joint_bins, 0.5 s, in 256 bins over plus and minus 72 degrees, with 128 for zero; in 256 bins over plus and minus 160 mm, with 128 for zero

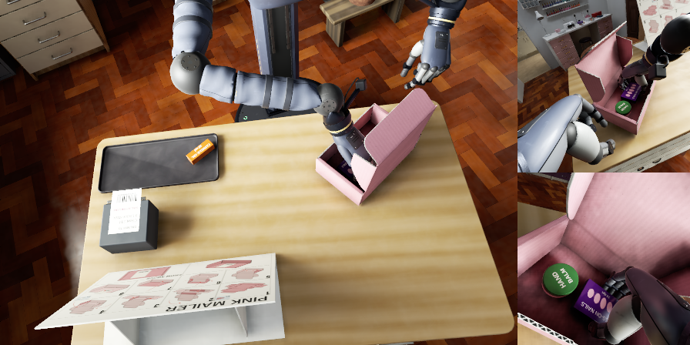R joints 79 21 -98 88 50 -53 54, 592 11 20, -1 0 -100, 89 46 -1, 53, tips 15 13 124, 21 81 125, 4 81 126, -13 81 122, -28 77 109. L joints 27 52 -20 127 62 -77 42, 465 182 137, -8 -37 -93, -98 21 0, 12, tips 15 -27 124, 15 -66 126, 6 -43 74, -10 -40 66, -21 -39 59. Torso joints 706. Camera 1003 -280 943, -45 4 -89, 28 95 -10

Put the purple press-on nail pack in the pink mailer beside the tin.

128 128 128 128 128 128 128 163 128 113 130 128 138 129 128 135 129 128 134 128 128 132 128 128 128 128 128 128 128 128 33 128 128 128 128 128 128 128 128 128 128 128 128 128 128 128 128
